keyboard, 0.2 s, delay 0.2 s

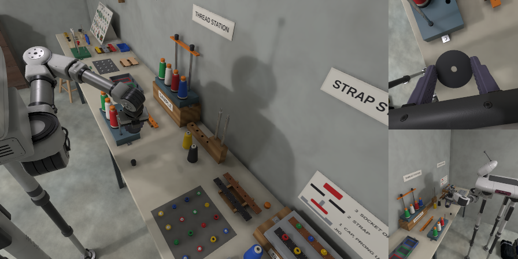R -217 644 718, -17 91 39, 91 -1 42, 52. Base. Camera 830, 5 67 74, 100 -8 0

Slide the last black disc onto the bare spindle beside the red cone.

> a27 r6 w21 q2 x10
